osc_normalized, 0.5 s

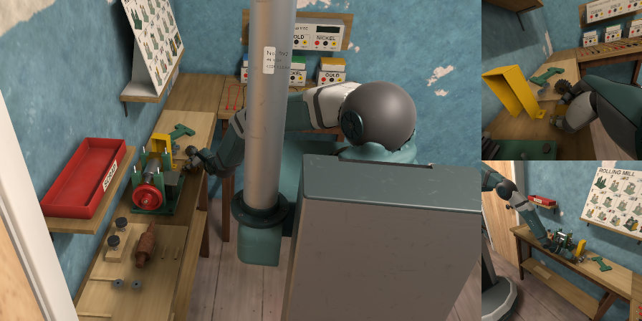R 626 456 23, 15 79 -59, 98 -19 0, 13, tips 15 27 124, 17 66 125, 6 44 68. Base. Camera -538 160 890, 81 7 -58, 11 -99 2

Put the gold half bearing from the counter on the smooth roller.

[-0.083, 0.012, 0.335, 0.001, 0.011, 0.020, 1.00, 0.003, -0.018, 0.011, -0.003, 0.018, 0.016, 0.000, 0.007, -0.020, 0.000, 0.000, 0.000]
